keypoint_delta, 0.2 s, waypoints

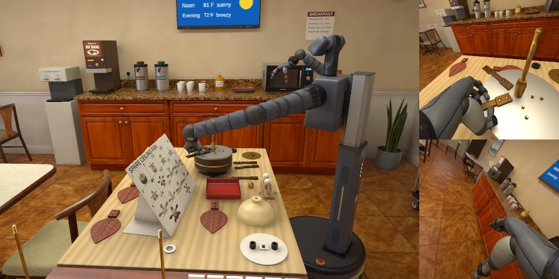R 505 262 2144, -13 99 11, -76 -17 63, 96, tips 15 -12 123, 21 106 124, 4 106 125, -13 107 122, -28 104 102. L -55 562 1445, 43 87 25, 51 -1 -86, 8, tips 18 -30 107, 18 -61 108, 6 -45 63, -10 -42 56, -22 -41 51. Base. Camera 1437, 0 32 95, 100 1 0

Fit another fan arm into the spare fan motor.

R501500501498500498499500498 L502465501504500492494500508t499506499i499492500m500501505r501502502l501502502 B500500500
